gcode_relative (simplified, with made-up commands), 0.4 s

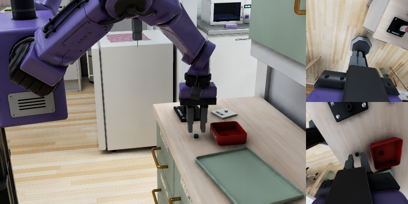R 465 -225 33, 0 1 -100, 96 -27 0, 24. L 403 157 217, 0 0 -100, 0 -100 0, 5. Base. Camera 90 -1077 467, 26 89 -36, 96 -29 -2

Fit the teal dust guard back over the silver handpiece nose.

T1 G91 G1 X-0.2 Y-0.3 Z-15.4
T2 G91 G1 X0.0 Y0.0 Z0.0 A0.0 B0.0 C0.0 S0.0
